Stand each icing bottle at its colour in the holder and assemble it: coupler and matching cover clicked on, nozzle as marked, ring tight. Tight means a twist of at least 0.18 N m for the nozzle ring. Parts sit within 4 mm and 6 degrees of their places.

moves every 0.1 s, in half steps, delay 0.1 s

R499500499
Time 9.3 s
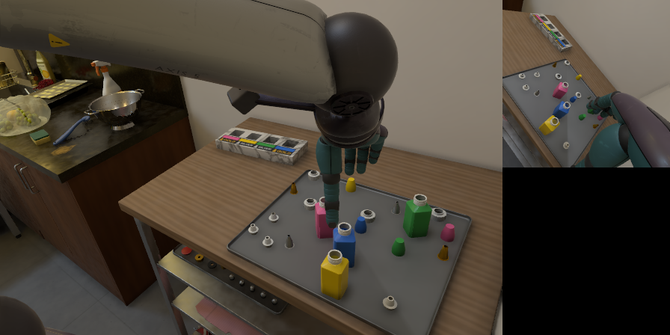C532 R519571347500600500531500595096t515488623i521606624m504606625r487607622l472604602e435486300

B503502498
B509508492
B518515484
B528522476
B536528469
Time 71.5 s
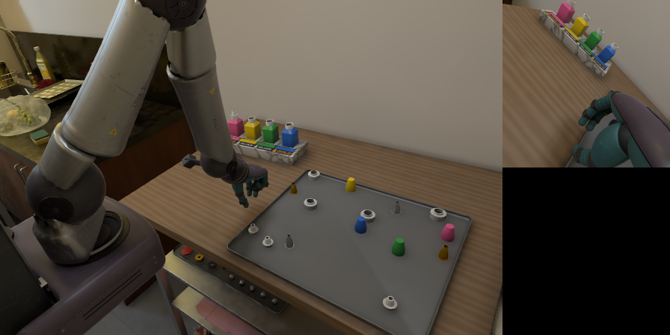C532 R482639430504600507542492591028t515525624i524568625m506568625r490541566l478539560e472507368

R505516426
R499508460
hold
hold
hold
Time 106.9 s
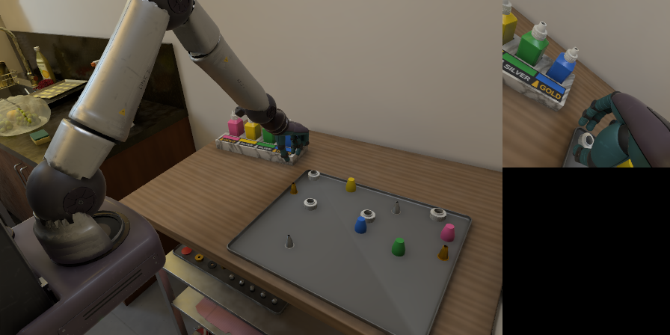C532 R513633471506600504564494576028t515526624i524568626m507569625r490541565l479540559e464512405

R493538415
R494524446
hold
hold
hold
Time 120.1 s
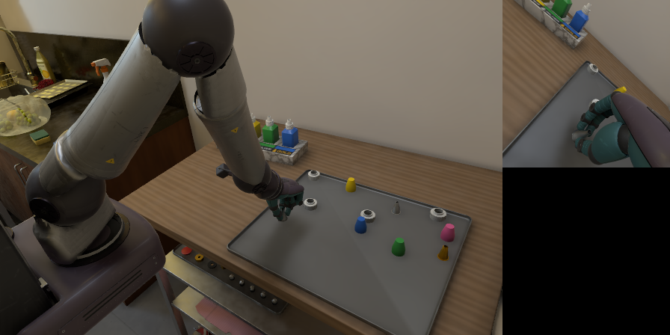C532 R501640428503600505553494585008t515536625i523560625m506558625r491541558l479540553e478513359

R476462636501478499500
R476462636501476499500
R476462636500478500500r500501499l500501499
R478462635500482500500
R479460636501486501500
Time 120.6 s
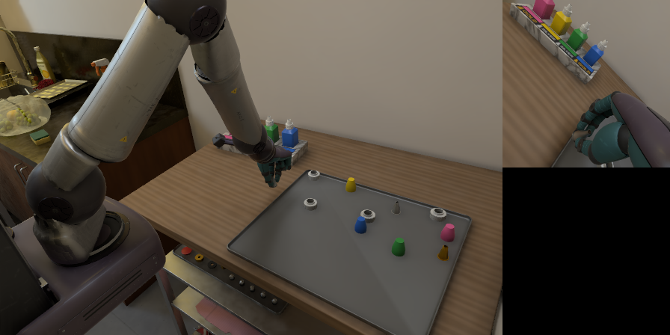C532 R497633455503600505540494592008t515536625i523560625m506558625r490542557l478542552e474510379

R478462635
R476462636501498499500
R476462636501504499500
R476462636501508499500
R479460636501512499500
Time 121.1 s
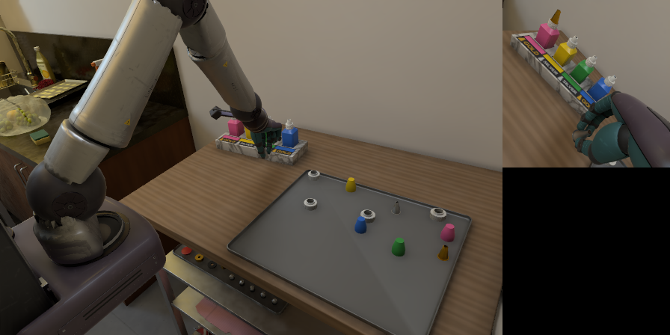C532 R493626483502600505537494593008t515536625i523560625m506558625r490542556l478542551e462509402

R479460636501516499500
R476458636501518499500
R476458636501516499500t499510497i500495499r500501500
R476458636501514499500t499511496m500494497
R476460636501510499500i499495498
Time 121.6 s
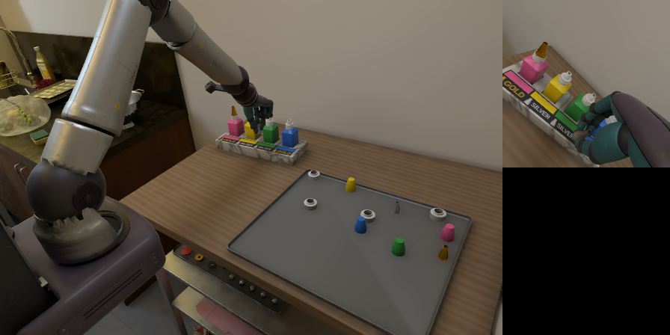C532 R489619511502600505546494588008t515536625i524559625m506559625r490543556l478542551e441513425

R476466633501508499500t500508498i499497499m500495498
R480482618
R483496595
R490504560
R493502530t501509497
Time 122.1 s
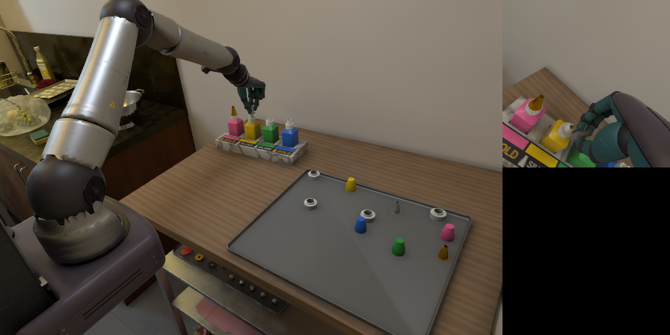C532 R485615535503600505550494586008t514536625i524559625m507559626r490543556l478542551e432526438

hold
hold
hold
Rt500507498
hold
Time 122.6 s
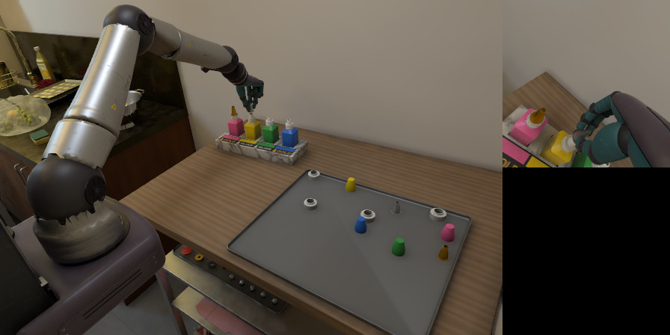C532 R485615538503600505550494586008t515536624i524559625m507559626r490543556l478542551e432527439

hold
R501498496
R503498494
hold
hold
hold
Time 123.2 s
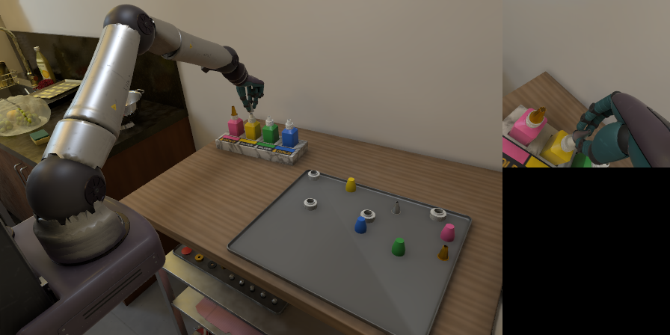C532 R485615537503600506550494586008t515536625i524559625m507559626r490543556l478542551e432527439

R500506494499500499500
R500514492
R500522492
R500524494
R499522496t501508498
R500518497
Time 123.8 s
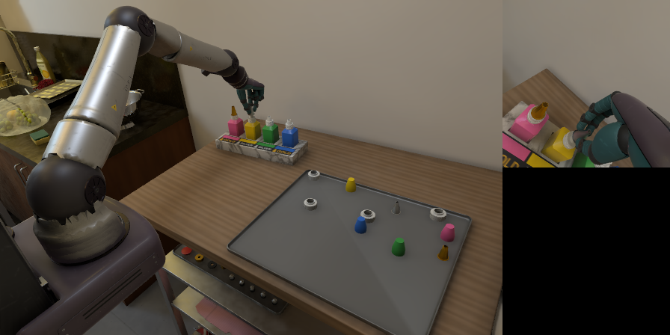C532 R485619537504600505550494586008t515536625i524559625m507559626r490543556l478542551e432529440

hold
hold
hold
hold
R501498496t500504499i500498499m500497499
R501496496t499500500i500499500m500499500
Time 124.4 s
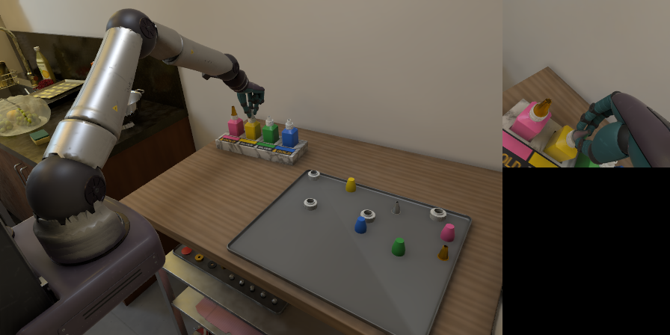C532 R485620537504600505550494586008t515536625i524559625m507559626r490543556l478542551e432529440

R501494496t500498500i500502500m500502500
R501488496t500496500i500505500m500504500
R506466489t500490500i500511500m500510500r500499502l500499501
R517444477t500491499i500508500r500500504l500500503
R540448447500502500500i500504500m500505499r500499504l500499504
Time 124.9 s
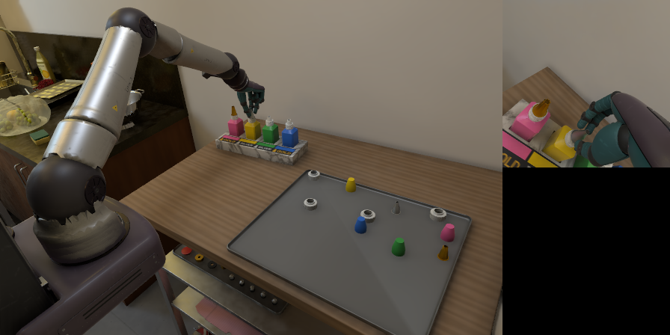C532 R485618536504600505550494586023t515529625i524567625m507566626r490542557l478541552e433527439

R567470417t500498500
R585498396500504500500r500497504l501497504
R592514386500504500500r500498504l501498503
R592524383500504500500t500501500r500499505l501499503
R592528383500504500500r500500502
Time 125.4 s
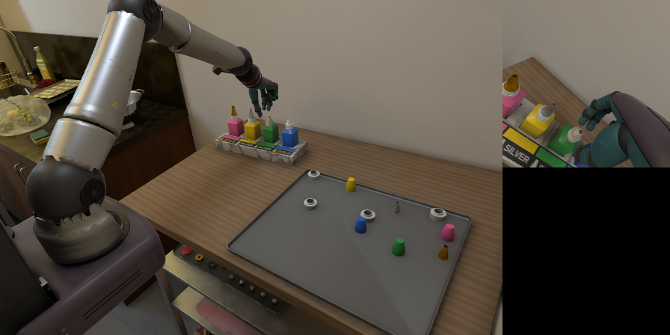C532 R499615519504600505552494585029t515525625i524569625m507568625r490540564l479539558e444518428

R593528384r500500502l500500501
R595528383501504501500l500500501
R595528383501504501500
R593528381
R592528383500504500500
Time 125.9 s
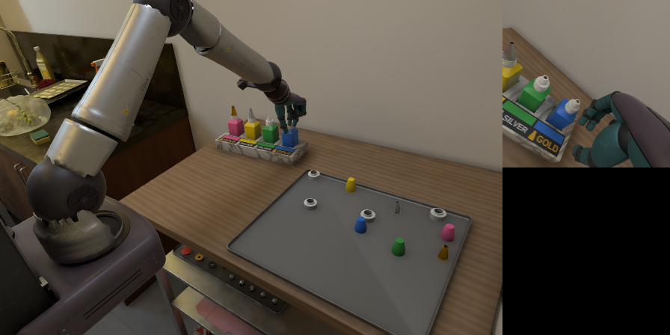C532 R518621496504600505554494584028t515525625i524569625m507568625r490540566l479539559e462516412

R592530383500504500500
R593530384500504500500
R595530383500504500500e571526416
R595530383500504500500
R593528384501504501500
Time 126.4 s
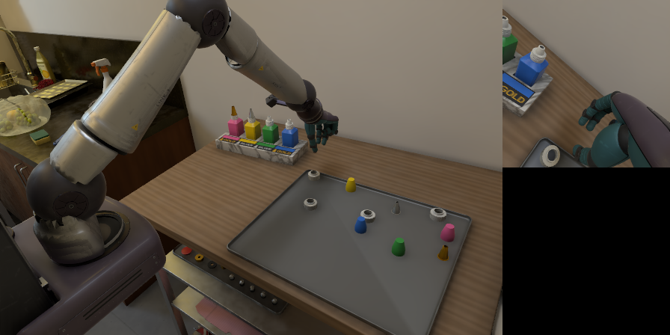C532 R537627473504600504556494582028t515525625i524569625m507568625r490540566l479539559e478520395

R593528384501504501500
R593528384500504500500
R592530383500504500500
R592530383500504500500
R592530383500504500500
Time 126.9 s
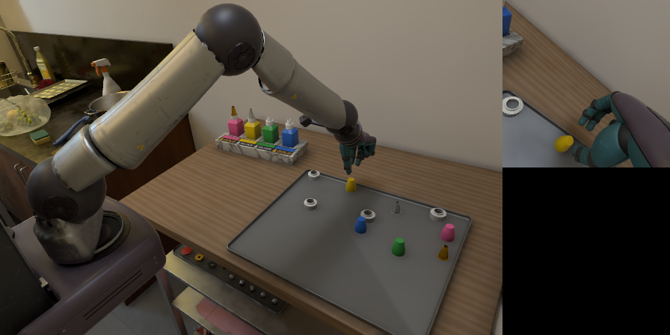C532 R556633450504600505559494581028t515525625i524569625m507568625r490540566l479539559e489529378

R592528386500504500500
R582526396
R569522411
R544514440501502499500
hold
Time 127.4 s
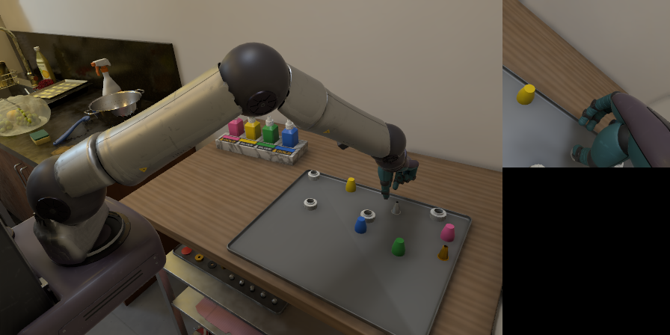C532 R573639429503600504560495580028t515525625i524569625m507568625r490540566l479539559e495539366

hold
hold
hold
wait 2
R496498501
R494498503
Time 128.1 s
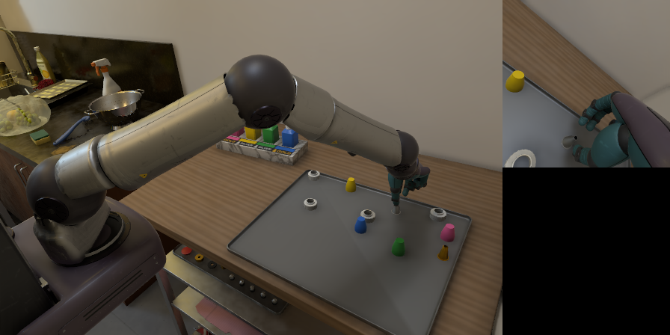C532 R575640426504600505561494579028t515525625i524569625m507568625r490540566l479539559e495540365

hold
hold
hold
R497470500
R497438500
R497404500
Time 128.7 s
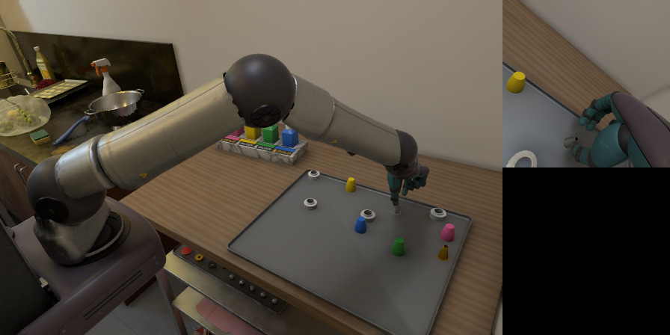C532 R575638427504600505561494579028t515525625i524569625m507568625r490540566l479539560e494537365

R497386500
R497386500
R497400500
R497432500
hold
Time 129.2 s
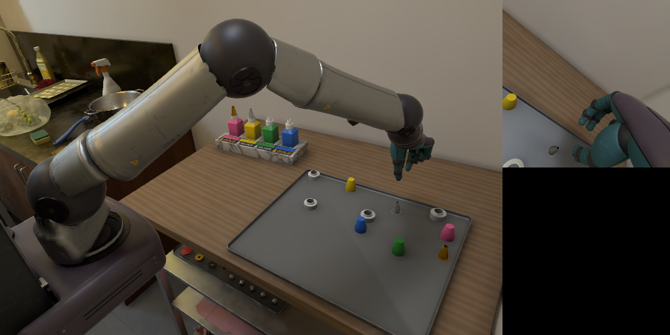C532 R575617427504600505561494579028t515525625i524569625m507568625r490540566l479539560e488526366

hold
hold
hold
hold
R497520500
R497546500
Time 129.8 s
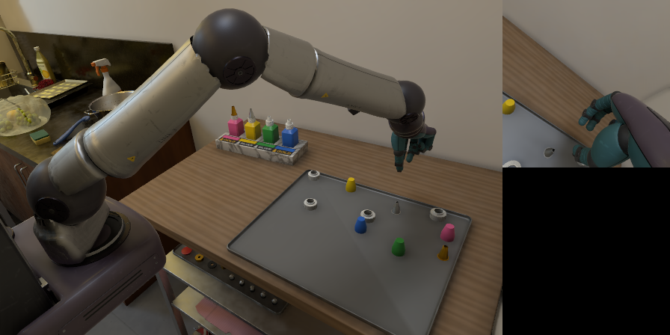C532 R575615427504600505561494579028t515525625i524569625m507568625r490540566l479539560e487526366

R499584499
R499610499
R497616497
R496604499
R496570499
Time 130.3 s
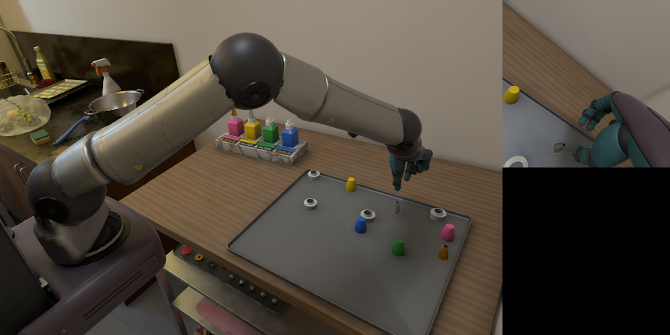C532 R575633427503600505561494579028t515525625i524569625m507568625r490540566l479539560e494537365

hold
R497512500
hold
hold
R497498500500498500500
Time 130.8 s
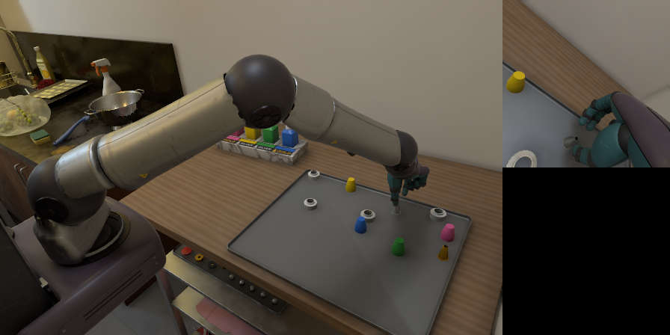C532 R575640427504600505561494579028t515525625i524569625m507568625r490540566l479539560e495540365

hold
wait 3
R499498501
hold
hold
hold
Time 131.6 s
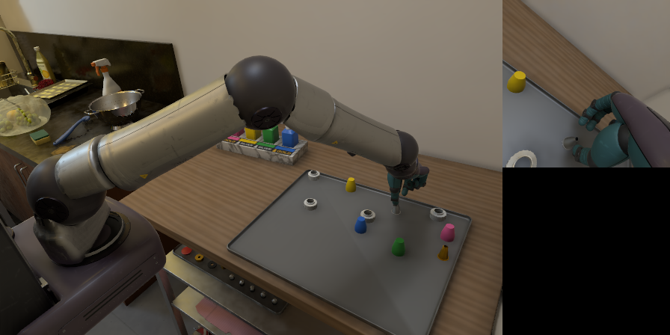C532 R575640427504600505560494580028t515525625i524569625m507568625r490540566l479539560e495540365

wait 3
R497514500t500506500i500495500m500496501
R496530499
R496542499500502500500t500506500i500495500m500495500
R496542499t500505500i500495500m500494500
R497532500t500505500i500495500m500494500
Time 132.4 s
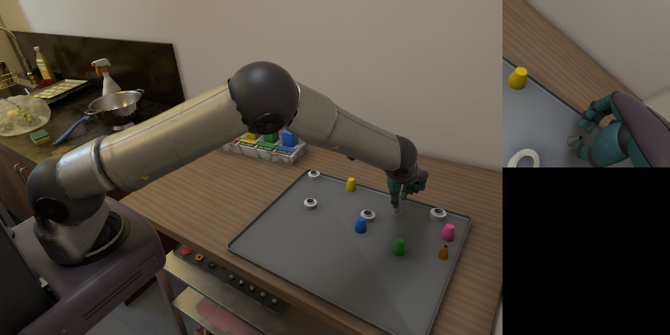C532 R575645427503600505560494579017t515531625i524563625m507564625r490540566l479539560e496544365

R497520500t500505500i500495500m500495500
Rt500505500i500495500m500494500
Rt500502499i499499499m500498499
Rt501507497i499497498m499497498r500500499l500500499
Rt501511496i498496498m499496497r500500497l501500497
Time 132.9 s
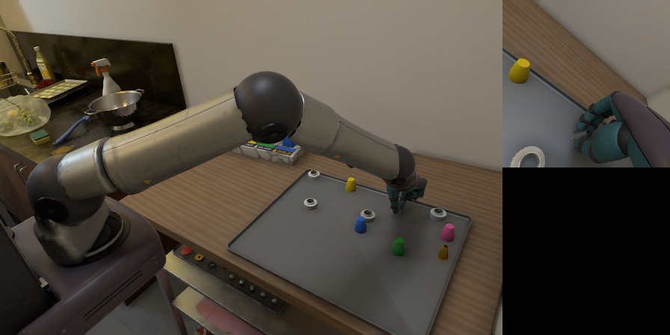C532 R575648427504600505561494579009t515535625i524559625m507558626r490540566l479539559e497546365

Rt502512496i499495499
Rr500500497
R497496500i499494498r500500497l501500497
R496476501t501510497m500495498r500500497
R490452510
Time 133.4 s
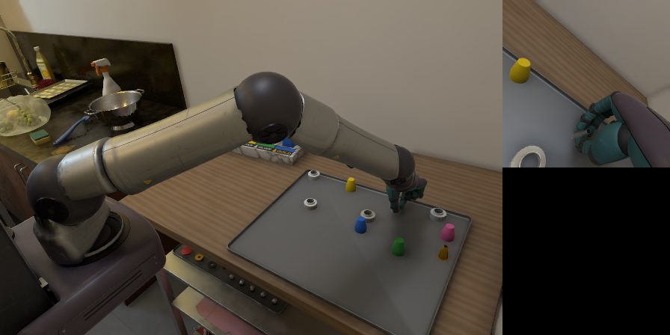C532 R575648427503600505561494579007t515536624i524559625m506558625r490540562l480539555e497545365

R471432536r500500497l500500498
R449428567
R429436593
R418448607m500496498r499501498l500501499
R412458613500498500500
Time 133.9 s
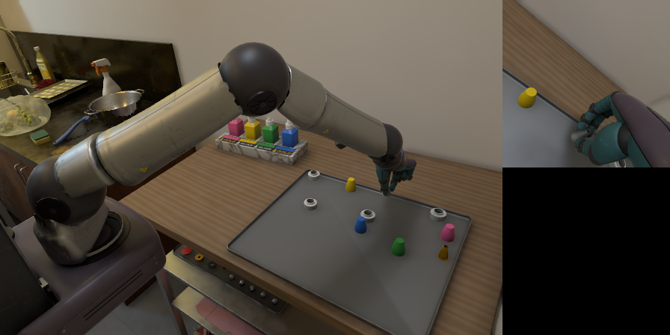C532 R567636438504600505561494579007t515536624i524559625m506557625r491540559l479539553e491532373

R410464616
R410466616r500501499l500501499
R411466617
R411466617
R410466619r500501499l500501499
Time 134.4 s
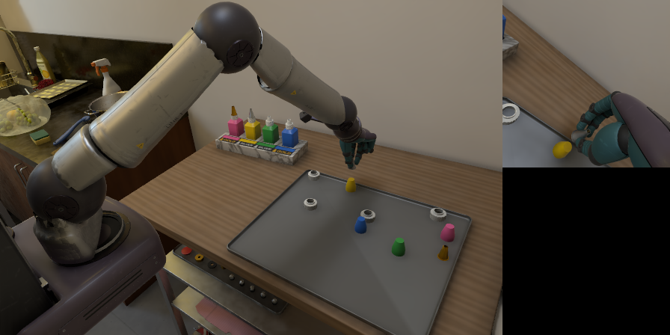C532 R550629461504600505560494580007t515536624i524559625m506557625r490541557l478541551e482523390

R410466619
R408466617499498499500
R410466616r500502499
R411466617
R411464617
